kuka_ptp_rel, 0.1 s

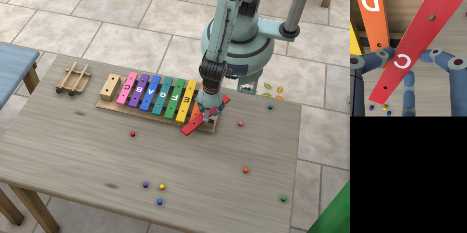R joints 6 22 125 2 24 -68, 371 -39 88, 1 0 -100, 50 86 0, 39, tips 0 -31 147, 21 14 145, -21 13 145. Torso joints 264. Base. Camera 1243 63 1235, -58 -16 -80, -26 97 0

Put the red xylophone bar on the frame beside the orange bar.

PTP_REL {A1 -0.09, A2 -2.17, A3 3.66, A4 0.01, A5 -1.47, A6 -7.43}
GRIP(23.6)
